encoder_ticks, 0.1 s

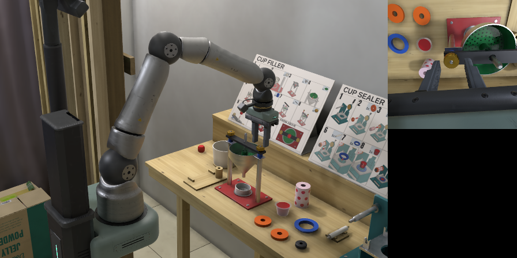R joints -6 23 -20 97 9 62 160, 545 -86 249, 0 0 -100, -6 100 0, 40. Torso joints 503. Camera -679 -1346 1075, 55 73 -41, 80 -60 0
1983,2311,1823,3147,2147,2748,3864,40,503

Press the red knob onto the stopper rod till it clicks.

1963,2296,1827,3117,2137,2792,3872,40,503
